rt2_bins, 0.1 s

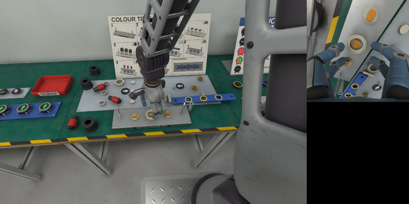R 653 165 69, 1 0 -100, 88 48 1, 54, tips 19 -35 146, 18 35 146, -18 35 147, -18 -35 146. Base. Head -4 51. Camera 297 185 546, 63 -4 -78, -7 -100 0

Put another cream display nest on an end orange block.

0 143 120 131 128 128 112 147 128 128 128 128 128 128 128 128 128 128 128 128 128 128 128 128 128
